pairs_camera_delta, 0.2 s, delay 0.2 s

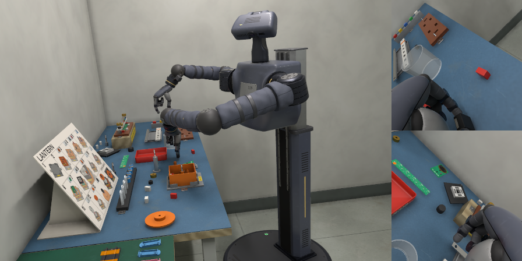R -174 -106 1845, 9 96 26, -96 15 -22, 20, tips 15 23 124, 15 72 125, 6 44 74, -10 40 66, -21 39 59. L -85 99 1645, 5 96 26, -6 27 -96, 8, tips 15 -30 124, 15 -62 125, 6 -44 69, -10 -40 61, -21 -39 56. Base. Camera 555, -9 -96 -26

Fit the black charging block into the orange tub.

R: position x=+0 y=+0 z=+0 rotation rx=+0.1 ry=+0.0 rz=+0.0 grip=-1 thumb thumb_x=+0 thumb_y=+0 thumb_z=+0 index index_x=+0 index_y=-1 index_z=+0 middle middle_x=+0 middle_y=+0 middle_z=+0 ring ring_x=+0 ring_y=+0 ring_z=+0 little little_x=+0 little_y=+0 little_z=+0 | L: position x=-2 y=-43 z=-19 rotation rx=-0.9 ry=-6.1 rz=-1.6 grip=-8 thumb thumb_x=+1 thumb_y=-14 thumb_z=-4 index index_x=+2 index_y=+14 index_z=-4 middle middle_x=+0 middle_y=+0 middle_z=-3 ring ring_x=+0 ring_y=+0 ring_z=-3 little little_x=+0 little_y=-1 little_z=-3 | base forward=+0 left=+0 turn_left=+0.0
